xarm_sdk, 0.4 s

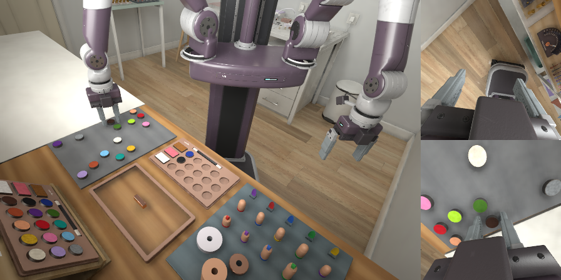R 235 -485 766, -1 1 -100, 46 -89 -1, 35. L 429 237 825, 0 0 -100, 0 -100 0, 94. Base. Camera 901 -189 1265, -76 7 -65, 2 100 8
right.set_servo_cartesian([235.4, -485.1, 765.5, -179.5, 0.1, 27.2])
right.set_gripper_position(320)
left.set_servo_cartesian([429.5, 236.8, 825.1, -180.0, 0.1, 0.0])
left.set_gripper_position(850)
base.move(0.0, 0.0, 0.0)

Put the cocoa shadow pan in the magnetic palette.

right.set_servo_cartesian([235.7, -485.5, 766.5, -179.5, 0.1, 27.2])
right.set_gripper_position(3)
left.set_servo_cartesian([429.7, 236.5, 825.1, -180.0, 0.1, 0.0])
